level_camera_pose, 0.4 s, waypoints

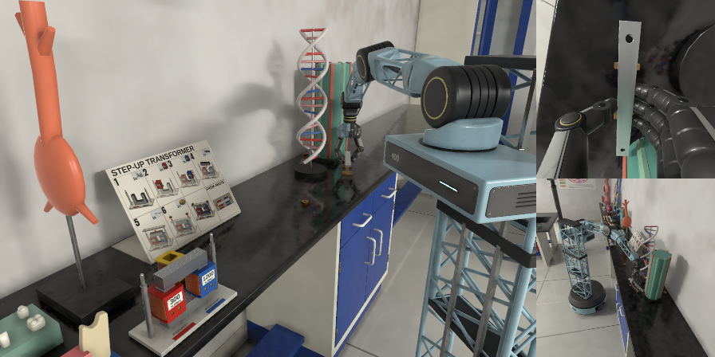R 380 528 1749, 0 100 1, -98 0 19, 20, tips 0 -23 175, 30 20 178, 0 20 178, -30 20 178. Base. Camera 594, -1 34 94, 100 2 0
R595632687500600501402500519020t500500500i500500500m500500500r500500500 B500500500

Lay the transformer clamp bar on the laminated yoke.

R595627683500600500402500519005t500523490i500489496m500487496r500488496
